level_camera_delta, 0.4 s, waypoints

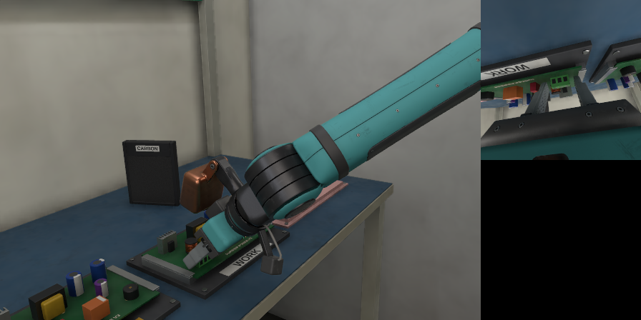R -77 348 639, -57 70 43, -60 1 -80, 49. Camera 391, -1 28 96, 100 4 0

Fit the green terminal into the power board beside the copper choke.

R499494500500500500511
